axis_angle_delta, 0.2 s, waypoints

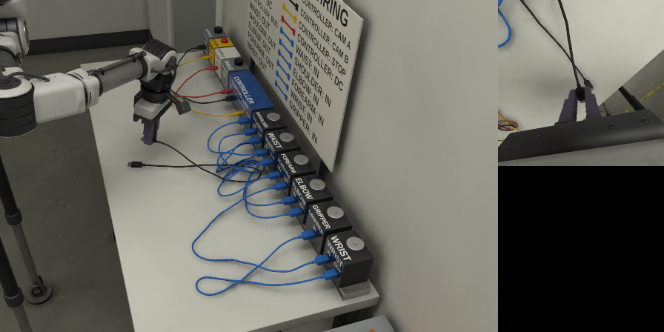R 534 -152 888, -14 4 -99, -61 -79 5, 15. Base. Camera 382 -1231 1696, 28 72 -64, 95 -32 6

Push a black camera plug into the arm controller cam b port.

position: 2.8 2.1 0.5; rotation: -0.13 -0.11 -0.98 19.3; gripper: 0.0
base: 0.0 0.0 0.0
